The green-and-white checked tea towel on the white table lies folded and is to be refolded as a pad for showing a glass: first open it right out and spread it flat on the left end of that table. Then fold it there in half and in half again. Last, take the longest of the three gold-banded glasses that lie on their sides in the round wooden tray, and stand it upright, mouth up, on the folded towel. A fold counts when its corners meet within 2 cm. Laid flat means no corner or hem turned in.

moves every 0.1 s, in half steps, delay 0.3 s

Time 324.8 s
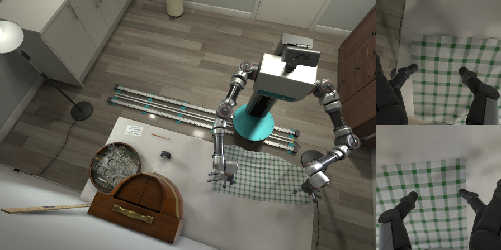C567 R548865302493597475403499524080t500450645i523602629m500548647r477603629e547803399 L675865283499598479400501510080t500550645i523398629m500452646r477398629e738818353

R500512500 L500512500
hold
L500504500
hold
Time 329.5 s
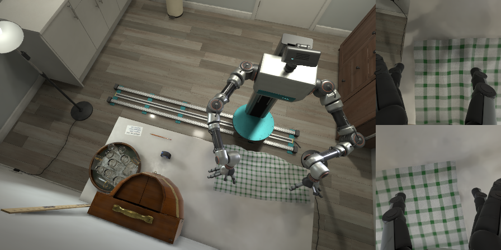C567 R546860307485590458404497528126t500425645i523601631m500573647r477602629e531797410 L677861287493591458402502520126t500575645i523399631m500425646r477397629e751821358

R484504524489502505500 L519504512487508501500
R483502522489502505500 L519504512485508502500e540500523
R485502521489502505500 L521502511486508504500
R485502521489500505500 L521502511488508503500
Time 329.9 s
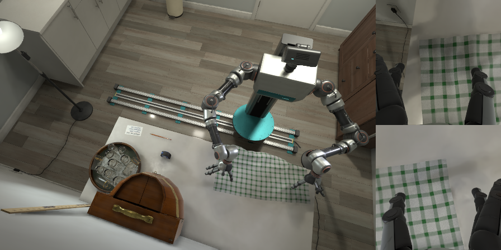C567 R543861312481585451405496530126t500424645i523601631m500573647r477602629e525796415 L681861289490586450403503525126t500576645i523399631m500426646r477397629e758822362

R487502517491500505500 L515502510489506502500
R491504512495502503500 L510502508491504501500
R495508508 L505508504
R498514501500500500500 L503514498
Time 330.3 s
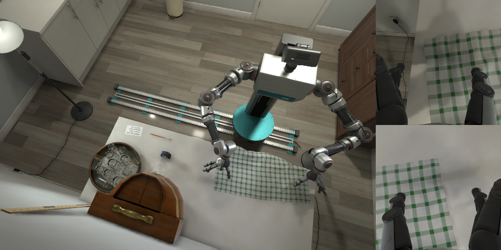C567 R539861316478580444405495531126t500424645i523601631m500573647r477602629e519795421 L685861291486580442405505530126t500576645i523399631m500426646r477397629e766822367

R500522500 L501520497
R500526500 L500526500
R500524500 L501526502
R500520500 L500520500
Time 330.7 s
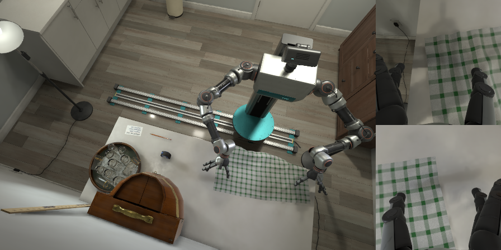C567 R539863317477579443405495531126t500424645i523601631m500573647r477602629e518795423 L686863291485579440405505531126t500576645i523399631m500426646r477397629e768823369

R500516500 L500514500
R500512500 L500510500
R500506500 L500506500
hold
